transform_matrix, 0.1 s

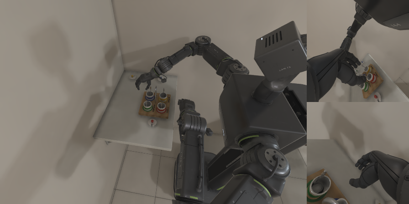R 548 -230 169, 22 7 -97, 93 28 23, 36, tips 12 15 104, 18 63 105, 3 64 105, -11 64 103, -23 66 92. L 303 -3 280, 16 -36 -92, 13 93 -34, 33, tips 13 -17 104, 18 -62 105, 3 -62 106, -10 -62 102, -23 -64 91. Camera 387 398 804, 9 -64 -77, -99 -15 1
right matrix: -0.293 0.931 0.217 0.548 0.956 0.285 0.070 -0.230 0.004 0.228 -0.974 0.169; gripper: 0.036; thumb: 0.012 0.015 0.104; index: 0.018 0.063 0.105; middle: 0.003 0.064 0.105; ring: -0.011 0.064 0.103; little: -0.023 0.066 0.092
left matrix: -0.979 0.127 0.163 0.303 0.061 0.932 -0.358 -0.003 -0.197 -0.340 -0.920 0.280; gripper: 0.033; thumb: 0.013 -0.017 0.104; index: 0.018 -0.062 0.105; middle: 0.003 -0.062 0.106; ring: -0.010 -0.062 0.102; little: -0.023 -0.064 0.091

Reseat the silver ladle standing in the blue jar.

right matrix: -0.102 0.982 0.160 0.519 0.990 0.084 0.114 -0.288 0.099 0.170 -0.981 0.162; middle: 0.003 0.063 0.105
left matrix: -0.978 0.127 0.163 0.302 0.061 0.932 -0.356 -0.004 -0.197 -0.338 -0.920 0.281; middle: 0.003 -0.063 0.106
